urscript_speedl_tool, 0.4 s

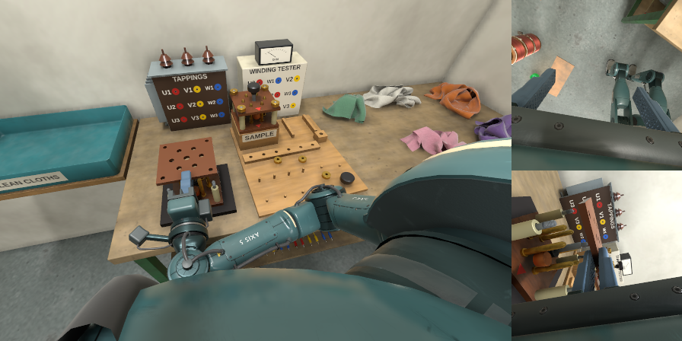R -156 369 311, -23 0 97, -1 -100 0, 8. L -468 201 1, 0 100 0, 87 0 50, 110. Base. Head -30 48. Camera 513, 0 74 67, 100 0 0

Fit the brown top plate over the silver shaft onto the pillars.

speedl(in_tool([0.002, -0.035, -0.003, -0.01, -0.02, 0.02]), a=5) # right
rq_move(254) # right
speedl(in_tool([0.000, 0.000, 0.000, 0.00, 0.00, 0.00]), a=5) # left
rq_move(0) # left
set_base([0.000, 0.000, 0.000])
set_head([0.00, 0.00])
